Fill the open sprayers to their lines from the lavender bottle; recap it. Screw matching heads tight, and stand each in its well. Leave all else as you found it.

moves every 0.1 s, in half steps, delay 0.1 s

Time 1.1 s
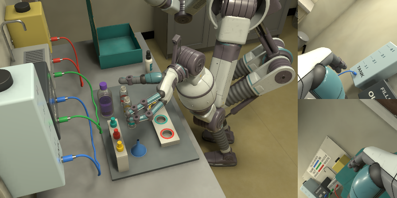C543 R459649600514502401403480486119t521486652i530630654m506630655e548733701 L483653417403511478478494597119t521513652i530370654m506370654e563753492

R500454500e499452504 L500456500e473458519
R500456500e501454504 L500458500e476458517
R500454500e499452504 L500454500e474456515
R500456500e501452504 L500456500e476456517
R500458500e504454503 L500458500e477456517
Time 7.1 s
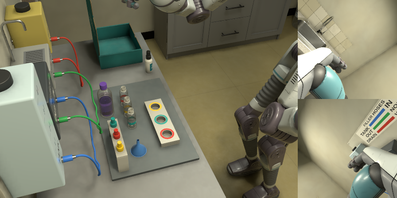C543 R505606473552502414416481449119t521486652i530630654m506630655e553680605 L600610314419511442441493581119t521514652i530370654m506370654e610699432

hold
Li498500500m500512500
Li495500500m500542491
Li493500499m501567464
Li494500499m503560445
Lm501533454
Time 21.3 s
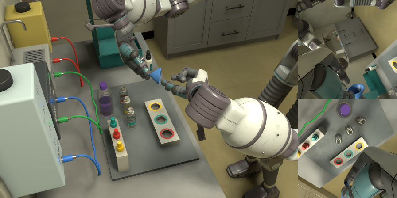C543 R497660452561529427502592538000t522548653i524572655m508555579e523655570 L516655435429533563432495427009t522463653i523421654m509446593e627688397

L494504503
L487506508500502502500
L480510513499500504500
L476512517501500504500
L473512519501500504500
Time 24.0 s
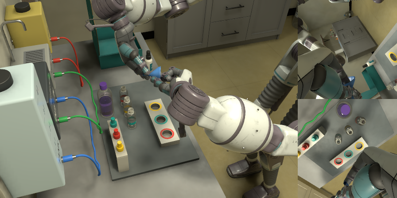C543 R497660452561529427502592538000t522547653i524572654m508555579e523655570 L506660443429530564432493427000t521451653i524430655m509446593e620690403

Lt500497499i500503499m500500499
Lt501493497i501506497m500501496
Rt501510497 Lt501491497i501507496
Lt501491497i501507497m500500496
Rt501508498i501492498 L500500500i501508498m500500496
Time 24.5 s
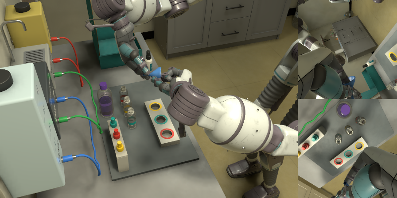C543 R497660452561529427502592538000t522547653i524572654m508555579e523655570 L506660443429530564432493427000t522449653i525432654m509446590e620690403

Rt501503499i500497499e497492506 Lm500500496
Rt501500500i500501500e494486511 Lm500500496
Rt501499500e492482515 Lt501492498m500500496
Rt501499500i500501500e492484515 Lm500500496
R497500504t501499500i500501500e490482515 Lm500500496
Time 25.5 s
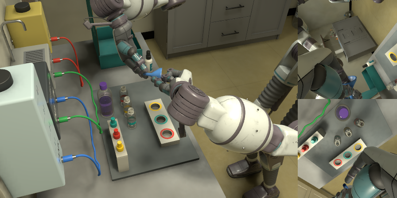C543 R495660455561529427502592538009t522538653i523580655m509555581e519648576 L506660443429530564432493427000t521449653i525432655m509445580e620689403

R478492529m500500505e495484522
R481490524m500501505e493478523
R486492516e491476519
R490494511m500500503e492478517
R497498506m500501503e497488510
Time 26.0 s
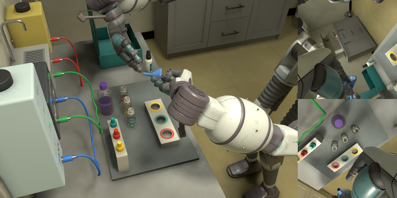C543 R490657461561529427502592538019t521530653i522586655m509554590e517643582 L506660443429531564432493427000t521449653i525432655m509444579e620689403

Re499496504
hold
hold
hold
Rt500499501i500502501m500500501
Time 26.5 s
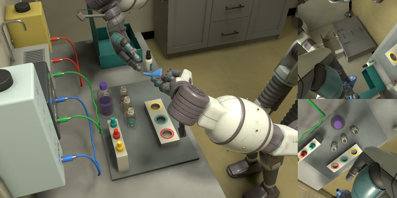C543 R489657461561529427502592538020t521530653i523586655m509555593e517641583 L506660443429530564432493427000t521449653i525432655m509444579e620689403

Rt500490502i501513502m499501513
Rt500474502i501523502m498513538
Rt501467500i505534499m497547556
Rt501467497i504527498m498571546
Rt500478496i506520496m499562522
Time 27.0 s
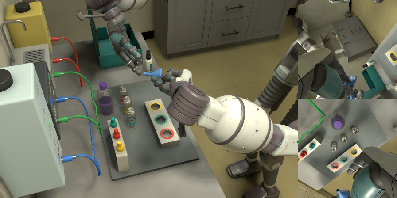C543 R489657461561529427502592538075t521503655i525616656m506580644e517641583 L506660443429530564432493427000t521449653i525432655m509444579e620689403

Rm500530503
Rm500512499
hold
R500500500500500502500t500508501i500494501m500497500
R497502504499500506500t500511501i500490501m500491500 L498502500503498496500
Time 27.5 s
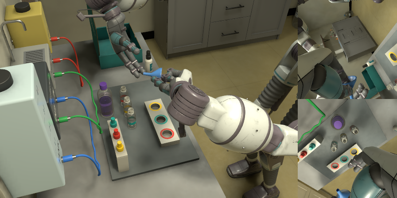C543 R489657461561529427502592538119t521486652i530630653m505630654e517641583 L506660443429530564432493427000t521449653i525432655m509444579e620689403

R496504512498500514500t500513501i500488501m500487500 L496502501507494491500
R493510523497498526500t500512500i500489500m500488500 L493504505514486484500
R491514535495498538500t500511500i500489500m500489500 L491506507519480476500
R490518545494498548500i500489500m500489500 L489510507526476469500
R489520549493498554500t500507500i500494500m500495500 L487508506529472466500
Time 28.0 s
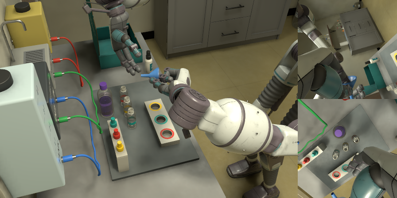C543 R487660466555539426482592535086t521505653i530611654m506612654e518641590 L504661443427533560440509421000t521449653i525432655m509444579e621691406

R489522549492496555500i500495500m500495500 L485510508531470464500
R489522549492496555500t500505500m500499500 L485510508531470464500
R489526551492498555500t500511500i500492500m500496500 L485510506531472464500
R489530551492498557500t500501500i500499500m500498500 L485510506531472466500
R491536551492498557500e554510590 L485510506529470466500
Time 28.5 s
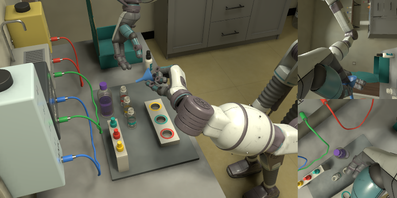C543 R484666479533556424439574528067t521516653i530602654m506605654e527643611 L500664445425542551469547417000t521449653i525432655m509444579e626697413

R491540551492498557500 L485512506529470466500
R489546551491498555500 L485510508531470464500
R491552549491498555500 L483514508531470464500
R489554549492498555500 L483518506531470466500
R491554549492498555500 L483520506529470466500
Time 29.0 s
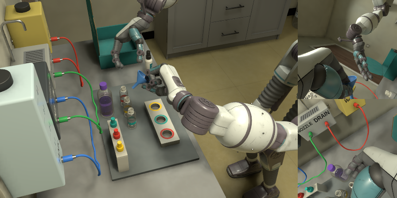C543 R480677491506561421410538522072t521512653i530604654m506604654e542647632 L496667446428553545509571430000t521449653i525432655m509444579e632702421

R492556545491498551500 L485522506529470466500
R493558539492498545500e574540536 L485522506529472466500
R494556529493500533500e558540520 L483524506531472466500e513514540
R495550520495500522500 L481522506531470464500e511512536
R497540510497500510500 L481526506529470464500e517506508
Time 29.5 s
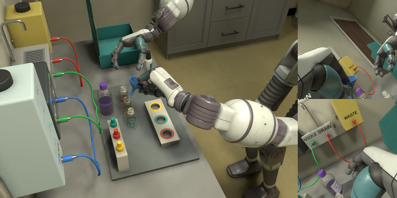C543 R477690501486555417402503519072t521512653i530604654m506604654e559655643 L492673447435563544546578457000t521449653i525432655m509444579e636706429

R495524503 L483522506529470466500e514504502
R498512500 L485528504527472467500e512504504
R500506500 L487530504524476471500e510502501
L490530503517484480500e508500503
L494530501510488487500e506504513
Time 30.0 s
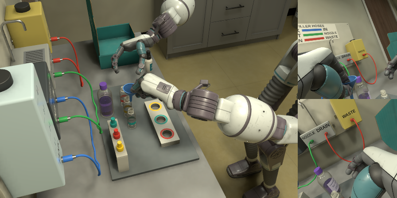C543 R477694501484553417402500519072t521512653i530604654m506604654e563659643 L488680448444569545574567489000t521449653i525432655m509444579e639707430

L498526502505494493500t502492498
L500516502
L500508500
hold
hold
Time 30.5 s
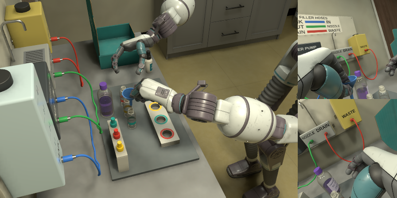C543 R477694501484553417402500519072t521512653i530604654m506604654e563659643 L488685449446570546577564494000t521449653i525432655m509444579e640707432

hold
L498504500
L498508500
L498516498498500500500
L498522498498500498500
L498524498
L498520500
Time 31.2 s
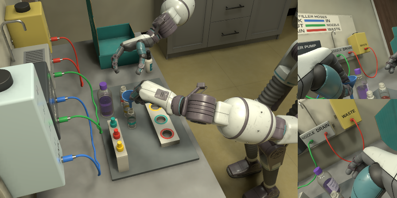C543 R477694502484553417402500519072t521512653i530604654m506604654e563659643 L487688448446571545577563493000t521449653i525432655m509444579e641707432

L500516500
L500512500
hold
L500502500
hold
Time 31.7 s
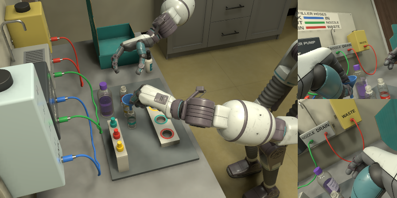C543 R477694502484553417402500519072t521512653i530604654m506604654e563659643 L487692448446571545577563493000t521449653i525432655m509444579e641708432

hold
L500504500
L500510500
L500518502502500500500
L500520502
L500518502502500498500
L500514500
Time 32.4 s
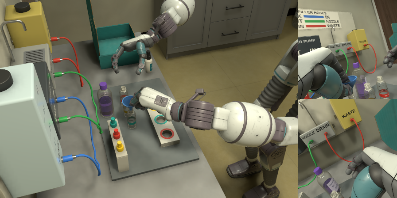C543 R477694502484553417402500519072t521512653i530604654m506604654e563659643 L487695448446571546577563494000t521449653i525432655m509444579e642708432

hold
hold
hold
Lt502494498i501507498
Lt501498499i501502499
R497500494500502500500 Lt500501500i500499500
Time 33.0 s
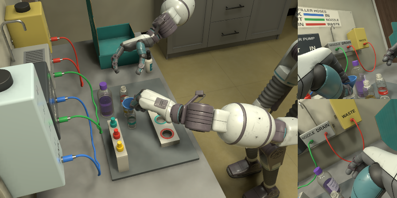C543 R477694502484553417402500519072t521512653i530604654m506604654e563659643 L487696448447571546578562494000t521449653i525432655m509444579e643708432

R492500487500506500500
R483498474500510500500 L502498498t500501500
R475498462498512502500 L505492495t500501500i500499500e501502504
R469496449498516502500 L512486489t500503500i499497500
R465498443498520502500 L514478486498502498500t500509500i499493500m500501503
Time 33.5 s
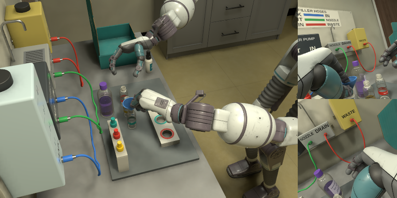C543 R474694497480553418403500524072t521512653i530604654m506604654e561664637 L487696448447571546578562494000t521451653i525430655m509444579e643708433

R462496438498522502500 L516464484493504495500t500512500i498490500m500503505
R462498436498522502500e482552407 L514452484487508490500t500513500i498489500m500501509
R463496443498522502500e482544411 L512442489478512483500t500510500i499491500m500500505
R469496449498518502500 L507436493471516476500i499496500m500500504
R477500463498514500500 L505438495469516474500i500499500m500500503
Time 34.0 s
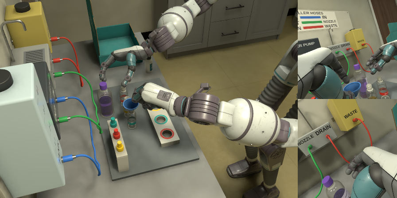C543 R464693483465551421409500541072t521512653i530604654m506604654e557678616 L491687445454578542581556485013t521465653i523418655m509446587e640705424

R485498478 L505446495471516476500
R495500491500504500500 L504460499478512483500m500500503
R498500498 L502474498487508490500m500500503
L502488500495504495500
Lm500499502
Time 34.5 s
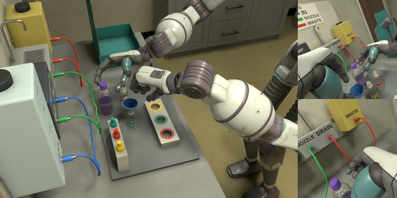C543 R460693477460551424412501547072t521512653i530604654m506604654e556682607 L493675443472592528587536466016t521468653i523416655m509447591e626695408

hold
hold
hold
R500502498
R499508496
R495518491
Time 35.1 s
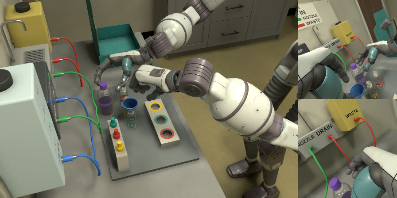C543 R460694477460550424412500547072t521512653i530604654m506604654e556682607 L493675443473592527587536465016t521468653i523416655m509446593e625694408

R494526487
R492532483e503510480
R492536483e501510480
R492534483e501510480
R494532485e503510480
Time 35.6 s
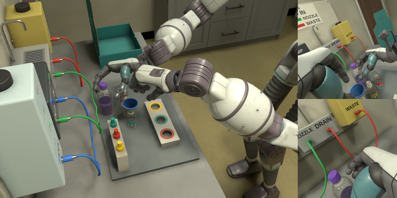C543 R458701473460551424412500547072t521512653i530604654m506604654e557684603 L493675443473592527587536465016t521468653i523416655m509446593e625694408

R493520489
R497512494
hold
R500502498
hold
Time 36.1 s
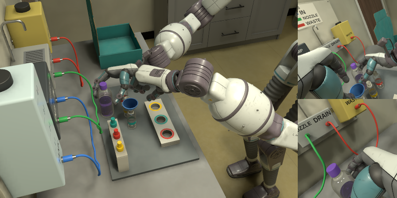C543 R457705471460550424412500547072t521512653i530604654m506604654e557686600 L493675443473592527587536465016t521468653i523416655m509446593e625694408

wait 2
Rt500504500i500496500m500497500
Rt500508500i500493500m500493500
Rt500511500i500490500m500490500
Rt500511500i500489500m500489500
Rt500510500i500489500m500489500
Rt500502500i500498500m500499500
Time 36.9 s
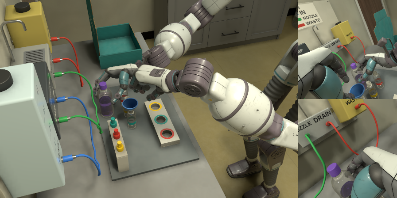C543 R457705471460550424412500547052t521522653i530594655m506593654e557686600 L493675443473592527587536465016t521468653i523416655m509446593e625694408

Rt501516497i500491498m500497498
Rt503530493i500483496m500494497
Rt503534491i500479495m501491497
Rt503535490i499476494m501487497
Ri499475494
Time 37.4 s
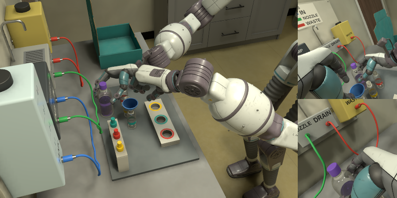C543 R457705471460551424412500547047t521525652i530592654m506593654e557686600 L493675443473592527587536465016t521468653i523416655m509446593e625694408

Rt503534491m500487497
hold
hold
hold
hold
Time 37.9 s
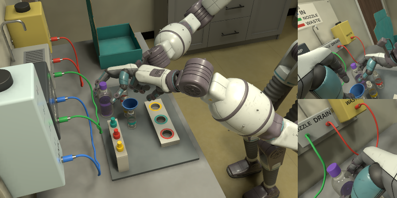C543 R457705471460551424412500547046t521524653i530591654m506591654e557685600 L493675443473592527587536465016t521468653i523416655m509446593e625694408

R500496502 L499498506496506497500t500503500i499497500
R499492506 L496496516493512495500t500505500i499495500
R496482514 L492492527483524490500
R495474524500498500500 L490490541476534487500e426456478
R493468537500496500500 L489486553470546484500e404442481
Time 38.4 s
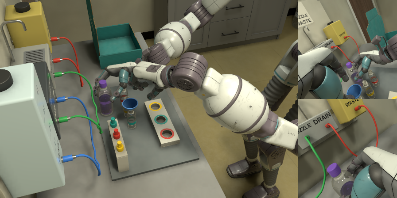C543 R457703473460551424412500547046t521524653i529591654m506591654e557685601 L493674446480595523584528453023t521472653i522412655m509446593e620691405

R495470552498496500500 L489486563466552481500e392436489
R501476569498494500500e502466573 L487486563468556484500e391432499
R510482576500492500500e509462584 L489490565473560488500
R524490578500490500500e518460589 L491492567485566494500
R539496572500490500500e529464587 L491494569492570497500
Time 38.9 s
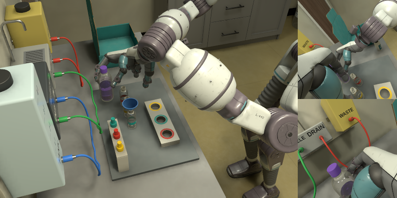C543 R457697488464550422409500542046t521524653i529591654m506591654e557678615 L491672461498600502553502415024t521473653i522412655m509446593e595676403

R552498562500490500500e535466581 L491496569496572497500
R564502551500490500500e539472572 L490498571498574498500
R572506534500490500500e540480560 L492500574500574500500e426448540
R574510520500492500500e538488546 L490500571500574500500e427434531
R570512501500492500500e532498529 L491498569500574500500e425414520
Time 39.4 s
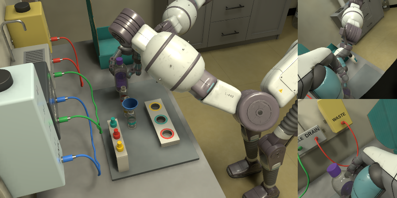C543 R473697500470550419406500535046t521524653i529591654m506591654e566671635 L488671478500600500492500400024t521473653i522412655m509446593e576665413

R566518489500492500500e528506516 L491502567500574498500e423402520
R555524481500492500500e522514503 L494510558500574498500e428400523
R541522481e519514496 L494514548500572500500e436402528
R528522484498496498500 L496522532500566500500e448414527
R518518488 L498526516500556500500e458428527
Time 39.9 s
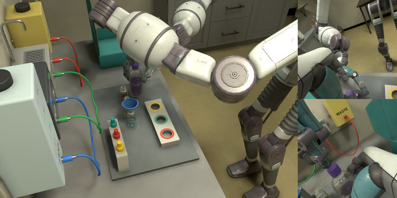C543 R486702498474550418405500530046t521524653i529591654m506591654e573672638 L486673493500600500434500425024t521473653i522411655m509446593e557641418

R509516495500498500500 L499524504500540500500e473452519
R502508498 L500514502500526500500e484470512
L502506500500512500500e493486505
L500502500500504500500
hold
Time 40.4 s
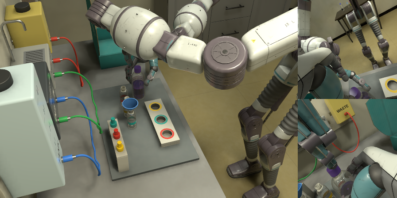C543 R488704497475550417404500529046t522524653i530591654m506591654e574674637 L486677494500600500416500445024t521473653i522411655m509446593e551630423

R500502500
hold
L500502500
L500506500e499494496
L498516500e497486495
